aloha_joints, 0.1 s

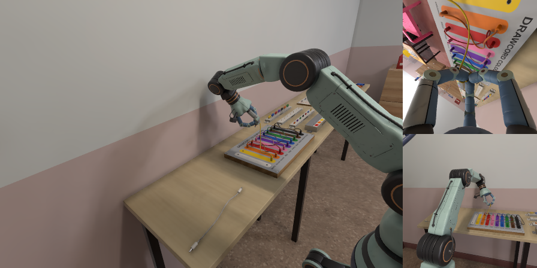R joints 6 31 63 -28 97 18, 492 -176 125, -43 -45 -79, 87 -43 -23, 4, tips 0 -11 133, 6 3 131, -10 6 133. Torso joints 87. Base. Camera 53 584 495, 66 -62 -42, -72 -69 -9
[0.113, 0.549, 1.102, -0.492, 1.688, 0.312, 0.02, 0.000, -0.011, 0.133, 0.006, 0.003, 0.131, -0.010, 0.006, 0.133, 0.087, 0.000, 0.000, 0.000]

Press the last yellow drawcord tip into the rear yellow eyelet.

[0.029, 0.599, 1.106, -0.490, 1.696, 0.420, 0.00, 0.000, -0.004, 0.127, 0.005, 0.003, 0.131, -0.003, -0.001, 0.126, 0.087, 0.000, 0.000, 0.000]
